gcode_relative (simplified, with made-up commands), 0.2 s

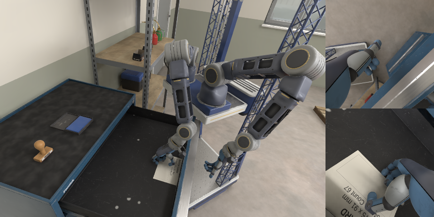R 567 282 3, -2 27 -96, 75 -63 -19, 29, tips 13 11 91, 13 70 91, 5 37 63, -9 34 55. L 430 379 64, 65 -66 -38, 26 -27 93, 0, tips 54 -80 67, 19 -68 88, 4 -70 93, -11 -66 89. Camera 896 696 703, -46 -67 -58, -86 50 10

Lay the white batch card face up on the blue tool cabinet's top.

T1 G91 G1 X1.2 Y-1.1 Z3.1 A0.8 B0.8 C0.4 S28.1
T1 M100 (index) -0.2 -1.2 0.8
